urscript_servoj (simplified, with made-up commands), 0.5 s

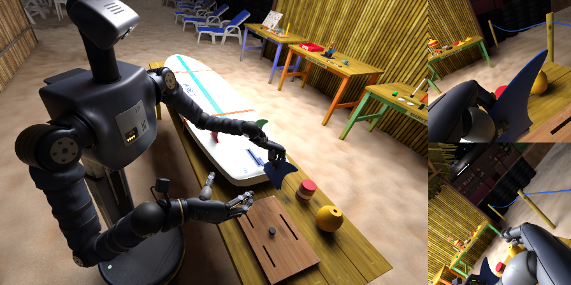R joints 13 13 -2 132 -127 62 -111, 488 -69 453, 15 98 -10, 99 -15 -1, 96, tips 15 -12 123, 21 106 124, 4 106 125, -13 107 122, -28 104 102. L joints 21 34 -16 107 11 -73 63, 611 305 239, 34 -20 -92, -81 -56 -18, 2, tips 16 -38 124, 21 -56 126, 4 -54 125, -13 -51 121, -27 -51 109. Torso joints 785. Base. Camera 555 -428 895, -25 73 -64, 91 40 9
right: servoj([0.2281, 0.2320, -0.0359, 2.3097, -2.2092, 1.0847, -1.9364])
right: rq_move(0)
right: set_thumb([0.015, -0.012, 0.123])
right: set_index([0.021, 0.106, 0.124])
right: set_middle([0.004, 0.106, 0.125])
right: set_ring([-0.013, 0.107, 0.122])
right: set_little([-0.028, 0.104, 0.102])
left: servoj([0.3593, 0.5953, -0.2749, 1.8708, 0.1918, -1.2671, 1.1007])
left: rq_move(248)
left: set_thumb([0.016, -0.038, 0.124])
left: set_index([0.021, -0.056, 0.126])
left: set_middle([0.004, -0.054, 0.125])
left: set_ring([-0.013, -0.051, 0.121])
left: set_little([-0.027, -0.051, 0.109])
set_torso([0.785])
set_base([0.000, 0.000, 0.0000])

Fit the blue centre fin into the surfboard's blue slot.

right: servoj([0.2268, 0.2320, -0.0355, 2.3106, -2.2100, 1.0843, -1.9364])
left: servoj([-0.0345, 0.8811, 0.0423, 2.1357, 0.3561, -1.1809, 1.0964])
left: rq_move(254)
left: set_thumb([0.016, -0.051, 0.119])
left: set_index([0.020, -0.048, 0.122])
left: set_middle([0.004, -0.050, 0.123])
left: set_ring([-0.012, -0.049, 0.120])
left: set_little([-0.027, -0.052, 0.109])
set_base([0.000, 0.000, -0.0003])
